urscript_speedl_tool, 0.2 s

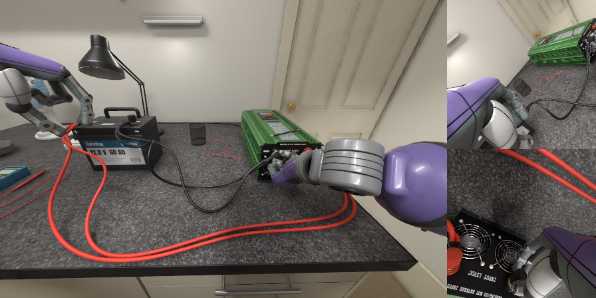R 166 232 372, -2 0 100, -26 97 -1, 14, tips 15 32 124, 24 60 125, 6 62 124, -10 40 60. L -272 86 255, 0 98 20, -42 18 -89, 24, tips 15 -28 124, 24 -66 125, 6 -67 126, -10 -40 66. Base. Head 0 29. Camera 349, 0 48 88, 100 0 0

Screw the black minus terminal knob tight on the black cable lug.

speedl(in_tool([-0.002, 0.001, 0.000, 0.03, 0.03, 2.08]), a=5) # right
rq_move(255) # right
set_thumb([0.000, -0.013, 0.010]) # right
set_index([0.000, 0.004, 0.005]) # right
set_middle([-0.001, 0.005, 0.005]) # right
set_ring([0.000, 0.005, -0.005]) # right
speedl(in_tool([0.000, 0.000, 0.000, 0.00, 0.00, 0.00]), a=5) # left
rq_move(192) # left
set_thumb([0.000, 0.000, 0.000]) # left
set_index([0.000, 0.000, 0.000]) # left
set_middle([0.000, 0.000, 0.000]) # left
set_ring([0.000, 0.000, 0.000]) # left
set_base([0.000, 0.000, 0.00])
set_head([0.00, 0.00])
